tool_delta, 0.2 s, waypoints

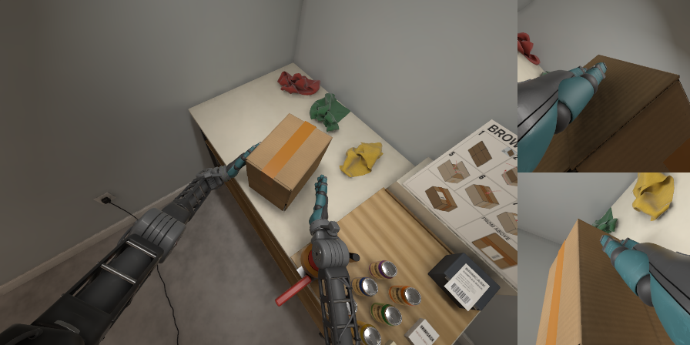R 133 612 278, -67 6 74, 70 38 60, 30, tips 56 103 75, 27 143 96, 4 153 102, -17 145 97. L 12 675 379, 93 -9 -37, -34 23 -91, 30, tips 55 -104 74, 27 -143 97, 4 -153 102, -18 -145 97. Base. Head 10 62. Camera 1597, 0 88 47, 100 0 0

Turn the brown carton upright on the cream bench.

R500499503500500500499t501500500i500500500m500500499r500500500 L499501500501500500499t501500500i500500500m500500500r500500500 B500500500
